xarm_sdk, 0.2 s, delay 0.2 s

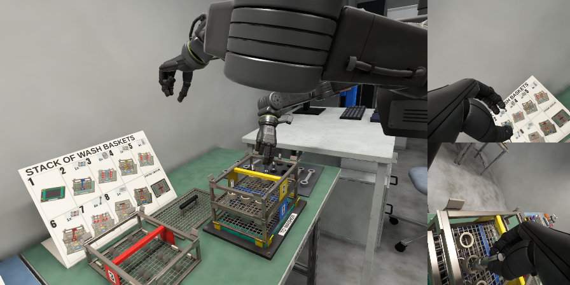R 423 32 177, 18 10 -98, -50 87 0, 5, tips 13 31 105, 21 49 106, 5 48 106, -8 34 48, -18 34 44. L 560 280 431, 37 0 -93, -93 0 -37, 26, tips 12 -20 105, 20 -59 105, 5 -58 105, -9 -34 56, -18 -33 50. Base. Camera 97 729 502, 58 -75 -31, -80 -59 -8
right.set_servo_cartesian([422.6, 31.6, 177.1, -179.9, 12.2, -150.2])
right.set_gripper_position(56)
right.move_thumb(12.8, 30.5, 104.7)
right.move_index(20.6, 49.2, 105.6)
right.move_middle(5.4, 47.7, 105.7)
right.move_ring(-8.1, 34.5, 47.9)
right.move_little(-17.9, 33.6, 43.7)
left.set_servo_cartesian([559.9, 279.7, 431.4, -158.2, 0.2, -90.2])
left.set_gripper_position(273)
left.move_thumb(12.4, -20.1, 104.5)
left.move_index(19.9, -59.0, 105.3)
left.move_middle(5.4, -58.2, 105.2)
left.move_ring(-8.6, -34.0, 56.2)
left.move_little(-17.7, -32.6, 50.1)
base.move(0.0, 0.0, 0.0)

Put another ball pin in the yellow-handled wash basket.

right.set_servo_cartesian([424.3, 33.4, 169.8, -181.7, 8.1, -150.5])
right.set_gripper_position(0)
right.move_thumb(11.8, 40.5, 101.7)
right.move_index(19.1, 44.1, 103.7)
right.move_middle(5.4, 42.7, 102.7)
right.move_ring(-8.2, 34.6, 47.6)
right.move_little(-17.9, 34.6, 42.7)
left.set_servo_cartesian([559.8, 279.6, 431.4, -158.2, 0.2, -90.2])
left.move_thumb(12.6, -20.3, 104.9)
left.move_index(20.2, -59.6, 105.4)
left.move_middle(5.4, -58.4, 105.2)
left.move_ring(-8.6, -34.0, 55.9)
left.move_little(-17.5, -32.6, 50.2)
base.move(0.0, -0.1, 0.0)
